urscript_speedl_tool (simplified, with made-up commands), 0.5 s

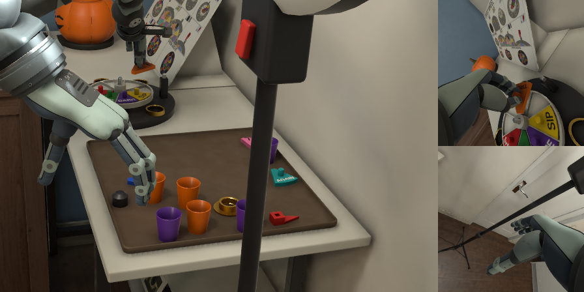R -100 351 620, 0 100 0, 100 0 -9, 81, tips 13 -10 103, 18 89 104, 3 90 105, -11 90 102. L -152 593 1637, 5 99 15, 6 15 -99, 3, tips 13 -31 104, 20 -48 106, 5 -46 105, -8 -36 47. Base. Camera 707, 3 44 90, 100 -6 0

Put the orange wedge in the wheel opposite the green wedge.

right: speedl(in_tool([0.002, 0.001, 0.000, 0.00, 0.00, 0.00]), a=5)
right: rq_move(0)
right: set_thumb([0.000, 0.000, 0.000])
right: set_index([0.000, 0.000, 0.000])
right: set_middle([0.000, 0.000, 0.000])
right: set_ring([0.000, 0.000, 0.000])
left: speedl(in_tool([-0.042, -0.036, 0.084, 0.02, 0.01, -0.14]), a=5)
left: rq_move(255)
left: set_thumb([-0.001, 0.005, 0.003])
left: set_index([0.002, -0.003, 0.001])
left: set_middle([0.000, -0.006, 0.002])
left: set_ring([0.000, 0.000, 0.000])
set_base([0.000, 0.000, 0.000])
